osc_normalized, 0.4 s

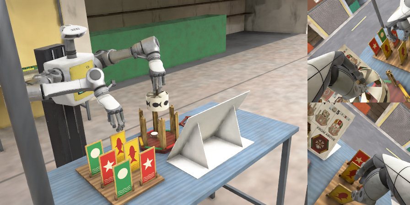R 650 -417 196, 0 0 -100, 92 -39 0, 25, tips 15 31 134, 26 71 135, 6 72 135, -11 43 71. L 721 -162 284, 0 -3 -100, -69 72 -2, 4, tips 17 -38 134, 26 -55 136, 7 -62 136, -12 -44 64. Base. Camera 1340 -1319 728, -45 82 -36, 89 46 -7

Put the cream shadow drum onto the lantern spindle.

[-0.003, 0.004, -0.012, 0.000, 0.000, 0.000, 0.48, 0.000, 0.000, 0.000, 0.000, 0.000, 0.000, 0.000, 0.000, 0.000, 0.000, 0.000, 0.000, -0.002, -0.007, -0.007, -0.002, -0.009, 0.000, 1.00, 0.000, 0.000, 0.000, 0.000, 0.000, 0.000, 0.000, 0.000, 0.000, 0.000, 0.000, 0.000, 0.000, 0.000, 0.000]
